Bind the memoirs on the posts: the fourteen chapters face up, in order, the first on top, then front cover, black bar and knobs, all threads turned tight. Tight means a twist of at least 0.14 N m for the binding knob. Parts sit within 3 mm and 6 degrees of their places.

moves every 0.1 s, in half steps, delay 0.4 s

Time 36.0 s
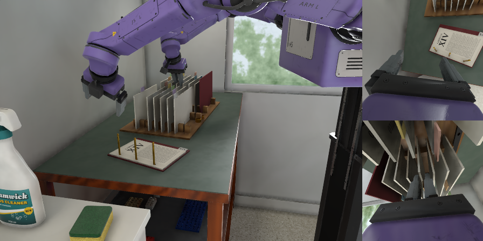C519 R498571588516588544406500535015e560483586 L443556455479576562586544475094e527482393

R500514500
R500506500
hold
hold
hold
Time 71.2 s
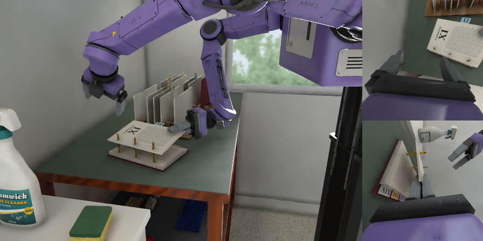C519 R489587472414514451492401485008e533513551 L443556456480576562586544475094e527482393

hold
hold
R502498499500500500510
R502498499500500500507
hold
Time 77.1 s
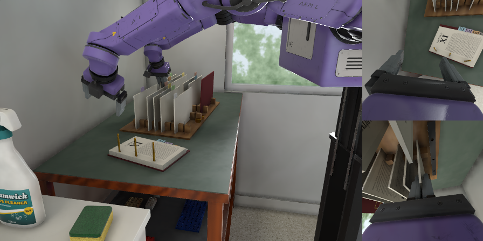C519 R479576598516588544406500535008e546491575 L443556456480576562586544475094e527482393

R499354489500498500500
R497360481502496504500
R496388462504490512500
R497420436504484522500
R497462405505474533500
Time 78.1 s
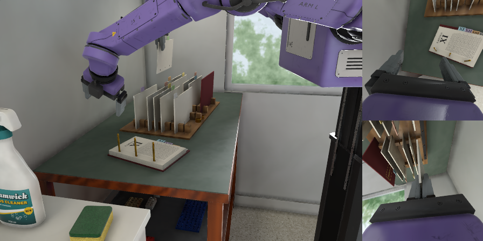C519 R478530586501588547404488526008e558469579 L443556456480576562586544475094e527482393

R502524352502458553500
R505530352499458552500
R506540352495456547500
R511548352489454546500e455532482
R516560353483452542500
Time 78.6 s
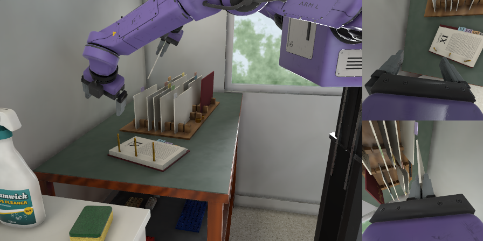C519 R478533555453577544414449496008e565472585 L443555456480576562586544475094e527482393

R522570355478450538500
R524578356475448535500
R527584357473446531500
R531588357470446530500
R533588360470446530500e445598453
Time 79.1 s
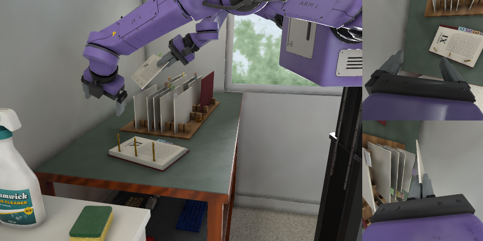C519 R479541523418554519443422476008e557477582 L443556456480576562586544475094e527482393

R534582371473450527500e455600451 Le498502501
R531572388476456523500
R525552416484466517500
R517538445488478513500
R508520471495488507500
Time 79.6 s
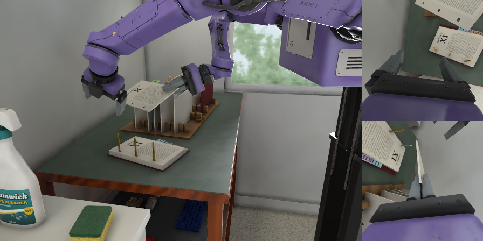C519 R485558492408531475474406477008e544493574 L443556456479576562586544475094e527482393

hold
R501502497
hold
hold
hold
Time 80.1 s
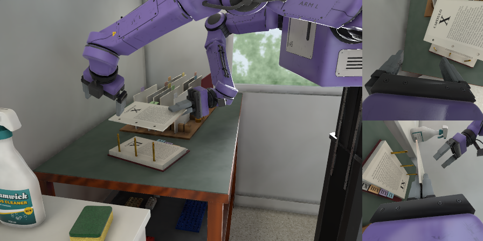C519 R490569474414515451491402486008e539507565 L443556456480576562586544475094e527482393

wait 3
R496514496
R493528490499500503500
R490544485
R491548487497500504500
R495544489
R498538496
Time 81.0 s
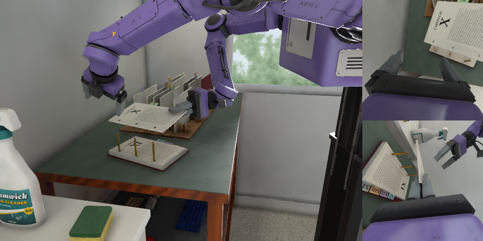C519 R490570474414515450491401485008e539507565 L443556456480576562586544475094e527482393

R500540500502500499500
R501546502
R500556500504500498500
R500562500504500498500
R499554498504500498500e504534482
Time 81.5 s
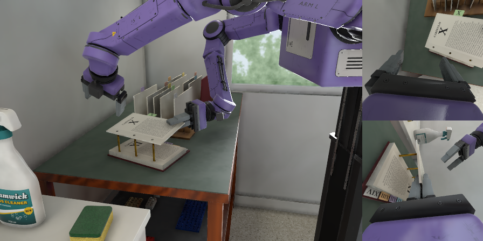C519 R488580471414513450493401487008e537514559 L443556456480576562586544475094e527482393

R500540500504500498500
R502522499
hold
hold
hold
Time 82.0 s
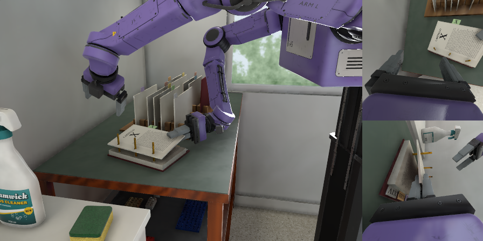C519 R488591471414515450491402485008e537521555 L443556456480576562586544475094e527482393

R500498500500500500510
R500498500500500500507
hold
hold
R504500503
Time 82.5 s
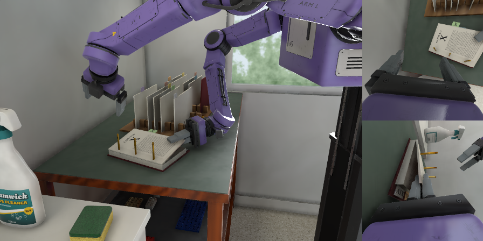C519 R488594471415516451491402484008e537523554 L443556456480576562586544475094e527482393

R513498509
R529494519
R546482530501504497500
R555470542504508494500
R540452549508518485500
R517434552513526476500
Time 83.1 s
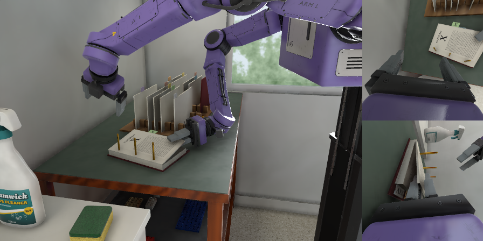C519 R489594472415516451491402484015e537522555 L443556456480576562586544475094e527482393

R494418550516536465500
R478410551518542460500
R470410553520544454500
R470418555519546453500e502412517
R470426560518546451500
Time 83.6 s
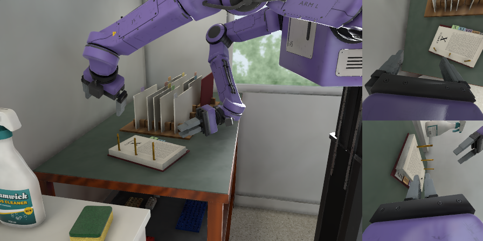C519 R497587481412525459481404481015e540516564 L443555456480576562586544475094e527482393

R470434562515544450500
R470442564514544448500
R470448564513544449500
R469452567513544449500
R470454564513544449500
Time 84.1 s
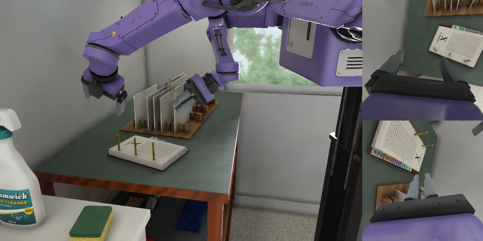C519 R492568493418557493445419481015e541496570 L443556456480576562586544475094e527482393

R470462564513544446500
R471472563513544446500
R471490563513542446500
R471502563512540447500
R472516561511536450500
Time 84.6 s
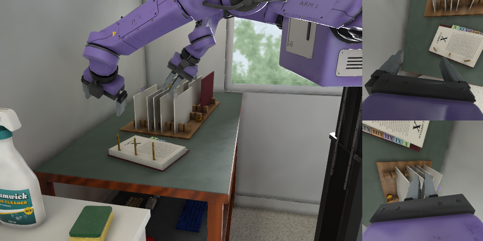C519 R485557507448582523415447497015e542484569 L443556456480576562586544475094e527482393

R474522555511532454500
R481522543509524464500
R487516529506518477500
R494508514503510487500
hold
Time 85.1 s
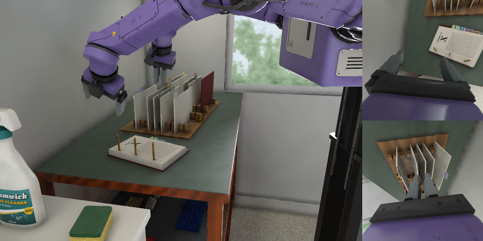C519 R479555521494591541404484523015e536481558 L443556456479576562586544475094e527482393

hold
hold
hold
R499520503
R500542504
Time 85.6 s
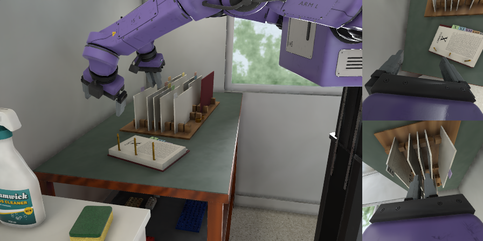C519 R476559528517588544406500535015e532484550 L443556456480576562586544475094e527482393

R502572508
R504586507501500502500
R504580507
R503560505
hold
R501512502498500501485
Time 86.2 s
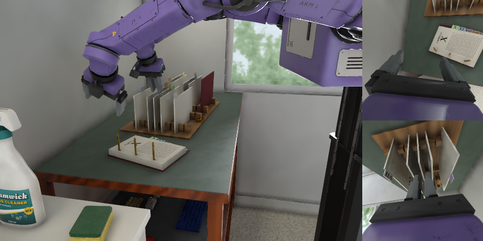C519 R476565528517588544406500535015e531487550 L443556456480576562586544475094e527482393

hold
hold
hold
R500498500e501508506
R499482498e504494507
